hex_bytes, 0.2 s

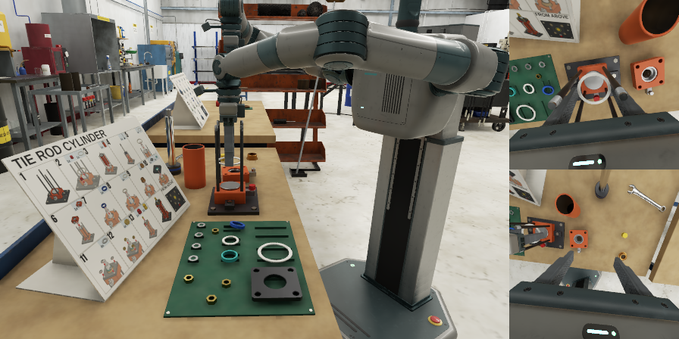R -79 111 1204, 0 100 0, -3 0 100, 94. L -71 293 945, 0 100 0, -4 0 100, 77. Base. Camera 430, 0 33 94, 100 -1 0

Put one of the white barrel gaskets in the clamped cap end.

80080080080080080043D7F48019AC8008008007AA800800800
